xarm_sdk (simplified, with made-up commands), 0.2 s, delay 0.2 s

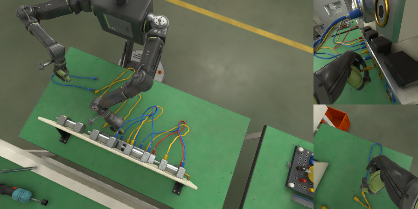R 483 -177 1000, 39 52 -76, 1 -83 -56, 15, tips 17 26 107, 17 68 107, 7 43 74, -10 40 66, -22 39 59. L 630 197 893, 41 16 -90, 4 -99 -16, 2, tips 18 -34 106, 19 -57 108, 7 -46 62, -10 -44 56, -23 -42 51. Base. Camera 653 462 2110, -22 -9 -97, -39 92 0
right.set_servo_cartesian([483.1, -176.7, 999.5, -143.5, -19.0, -12.8])
right.set_gripper_position(129)
right.move_thumb(16.9, 26.1, 106.6)
right.move_index(17.2, 68.1, 107.4)
right.move_middle(6.5, 43.4, 74.0)
right.move_ring(-10.1, 40.0, 66.1)
right.move_little(-21.7, 39.2, 59.4)
left.set_servo_cartesian([629.9, 196.7, 892.9, -170.2, -24.2, -1.6])
left.set_gripper_position(18)
left.move_thumb(18.1, -34.4, 105.7)
left.move_index(19.1, -57.0, 107.6)
left.move_middle(6.8, -45.7, 62.1)
left.move_ring(-10.1, -43.9, 55.7)
left.move_little(-22.6, -41.7, 50.6)
base.move(0.0, 0.0, 0.0)

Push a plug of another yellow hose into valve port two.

right.set_servo_cartesian([482.5, -176.7, 999.8, -143.5, -19.0, -12.8])
right.set_gripper_position(130)
right.move_thumb(17.0, 25.3, 106.8)
right.move_index(17.1, 68.9, 107.4)
right.move_middle(6.6, 43.6, 73.8)
right.move_ring(-10.3, 40.3, 65.6)
right.move_little(-21.1, 39.3, 58.9)
left.set_servo_cartesian([641.4, 197.0, 894.4, -170.1, -24.2, -1.6])
left.set_gripper_position(0)
left.move_thumb(19.0, -43.7, 100.6)
left.move_index(20.7, -46.7, 102.0)
left.move_middle(6.8, -45.7, 62.2)
left.move_ring(-10.1, -44.0, 55.6)
left.move_little(-22.3, -41.6, 50.7)
base.move(-0.2, 0.0, 0.0)
